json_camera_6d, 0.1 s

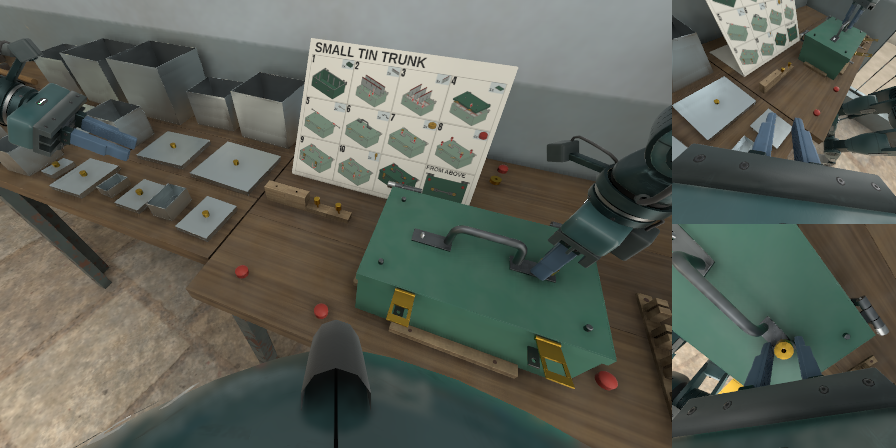R 300 54 423, -6 61 79, 79 -45 42, 31. L -351 -128 501, 82 32 48, 9 74 -66, 24. Base. Head 0 48. Camera 1284, 0 -67 -74
{"right": {"position": [0.300, 0.054, 0.423], "rotation": [-0.613, -0.645, 0.456, 0.788, -0.455, 0.415], "gripper": 0.031}, "left": {"position": [-0.351, -0.128, 0.501], "rotation": [0.568, -0.588, -0.576, 0.094, 0.742, -0.664], "gripper": 0.024}, "base": [0.000, 0.000, 0.000], "head": [0.000, 0.840]}

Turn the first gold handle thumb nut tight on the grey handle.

{"right": {"position": [0.300, 0.056, 0.422], "rotation": [-0.809, -0.436, 0.393, 0.588, -0.602, 0.541], "gripper": 0.031}, "left": {"position": [-0.351, -0.128, 0.500], "rotation": [0.567, -0.588, -0.577, 0.092, 0.742, -0.664], "gripper": 0.024}, "base": [0.000, 0.000, 0.000], "head": [0.001, 0.839]}
